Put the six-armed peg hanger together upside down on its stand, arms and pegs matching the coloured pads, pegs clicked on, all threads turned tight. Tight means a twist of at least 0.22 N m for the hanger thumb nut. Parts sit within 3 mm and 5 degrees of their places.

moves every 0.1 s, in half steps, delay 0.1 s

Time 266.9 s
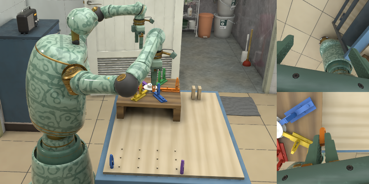C527 R522661604499600500512500401009e494633548 L503664741500600500521500402110e438623771

R560476609500522498500
R557498605500520498500
R550522591500516498500
R538552568502512498500
R527572545502510498500
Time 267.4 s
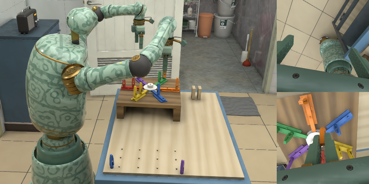C527 R536660631499600499495499400009e504632573 L503664741500600500521500402110e438623771

R516570522
R507554508
R500528500
R498508498
hold
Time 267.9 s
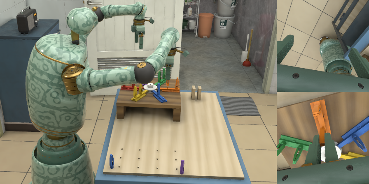C527 R539674635500600500491500400009e507640575 L503664741500600500521500402110e438623771

hold
R500506500
R498512500
R498514500
R498514498
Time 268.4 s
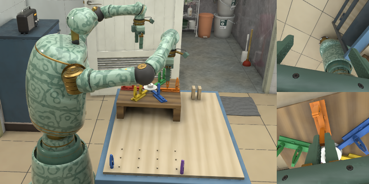C527 R539676635500600500491500400009e507641574 L503664741500600500521500402110e438623771

R498522498
R500530498
R500530500
R500520500
hold
hold
